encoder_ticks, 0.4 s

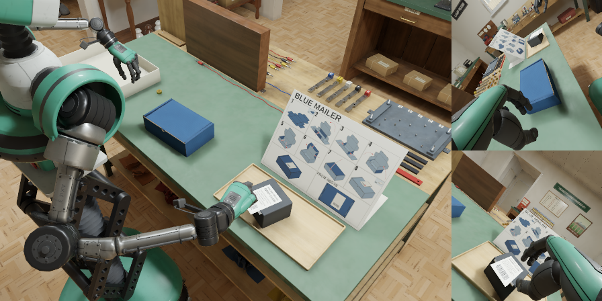R joints -51 15 56 118 106 -50 -67, 243 -485 1007, 49 9 -87, 86 13 50, 30, tips 15 24 124, 24 69 126, 6 69 125, -10 40 66, -21 39 60. L joints 50 72 -64 104 111 -54 -61, 418 232 1010, 3 -8 -100, -24 97 -9, 32, tips 15 -23 125, 24 -70 126, 6 -70 125, -10 -40 66, -21 -39 60. Torso joints 399. Base. Camera -266 -876 1847, 53 47 -71, 66 -75 0
1467,2220,2685,3390,3257,1482,1285,30,15,24,124,24,69,126,6,69,125,-10,40,66,-21,39,60,2617,2866,1320,3228,3315,1434,1358,32,15,-23,125,24,-70,126,6,-70,125,-10,-40,66,-21,-39,60,399,0,0,2048

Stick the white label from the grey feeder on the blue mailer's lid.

1629,2111,2675,3203,3417,1358,982,30,15,23,125,24,69,126,6,69,125,-10,41,67,-21,38,60,2617,2865,1320,3228,3313,1434,1360,32,15,-23,125,24,-70,126,6,-70,126,-10,-40,66,-21,-39,60,399,0,0,2048
